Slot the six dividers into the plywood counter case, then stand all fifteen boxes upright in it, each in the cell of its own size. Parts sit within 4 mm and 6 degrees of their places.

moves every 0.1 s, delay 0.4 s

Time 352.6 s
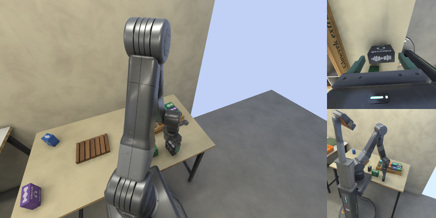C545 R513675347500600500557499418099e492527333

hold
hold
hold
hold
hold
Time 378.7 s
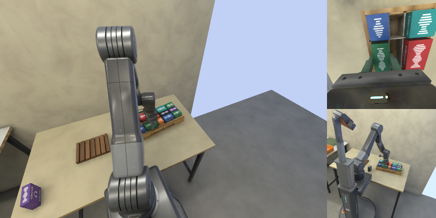C545 R480675383499600500449500586043e469533344

R500488499
R498477496500501500520
R490468485500503500500
R480467471500505500500
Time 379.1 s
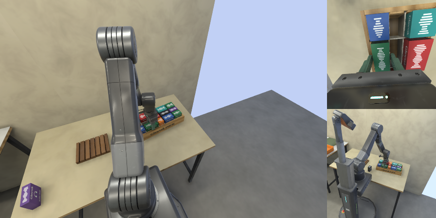C545 R480675383499600500449500586052e469533344

R471476458500507500500
R465489449500510499500
R462497446500511499500
R461500445500511500500
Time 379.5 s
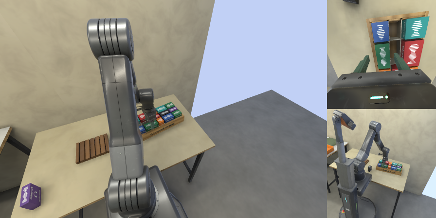C545 R476663377499600500452500588072e467524331

R464504447500510501500
R468508453500509501500
R477513467499506500500
R486516481
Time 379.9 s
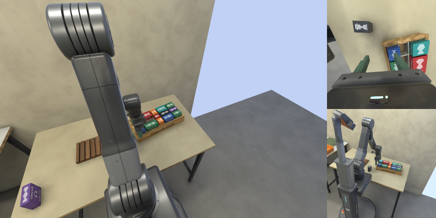C545 R461661355500600501466500594072e459518316

R494512492499501501500
hold
hold
hold
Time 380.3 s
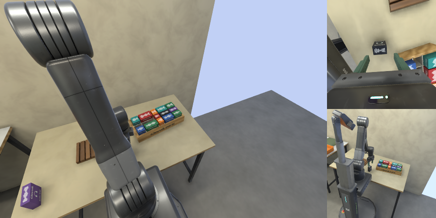C545 R450666340501600500475500597072e449519313

hold
hold
R500500500
hold
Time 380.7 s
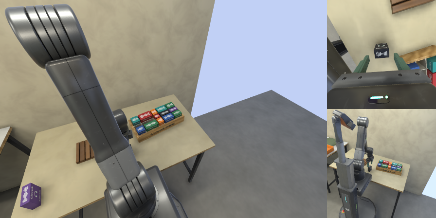C545 R450667339500600500475500597072e448519314

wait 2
R501510500
R501521501
R500525501
R500522500
R500513499501499500500
hold
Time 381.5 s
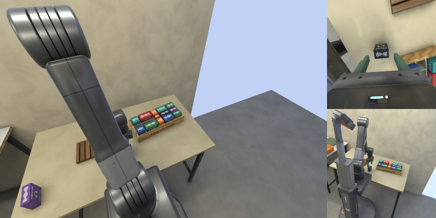C545 R450670340500600500475500597072e445523320

hold
R501500499500500500475
hold
hold
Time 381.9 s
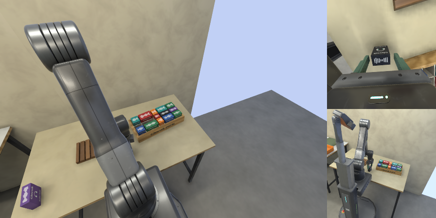C545 R450678340500600500474500597072e440528326

hold
hold
hold
hold
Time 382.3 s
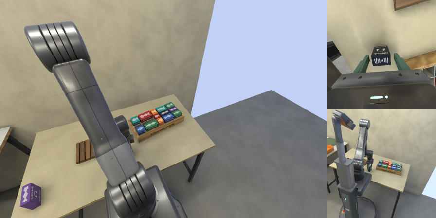C545 R450678340500600500474500597072e440528326

hold
R500488500
R500475500
R500459499
R501449500500502500500
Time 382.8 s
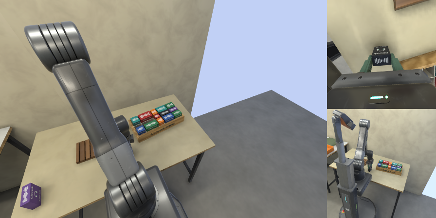C545 R450678340500600500474500597049e440528326

R503450509500508500500
R505459521500516500500
R506474531500526500500
R507487537500534500500
